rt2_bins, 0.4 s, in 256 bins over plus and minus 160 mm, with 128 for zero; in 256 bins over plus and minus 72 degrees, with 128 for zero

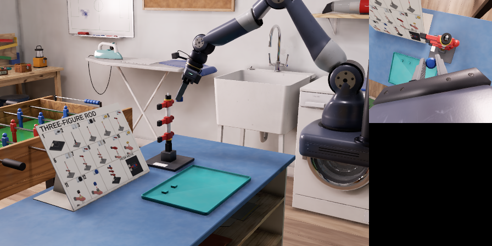R 658 137 1034, 35 26 -90, 53 -85 -3, 27. Base. Camera -308 1640 1407, 51 -82 -26, -85 -53 0

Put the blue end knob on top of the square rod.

0 153 111 146 127 125 120 213 128 128 128
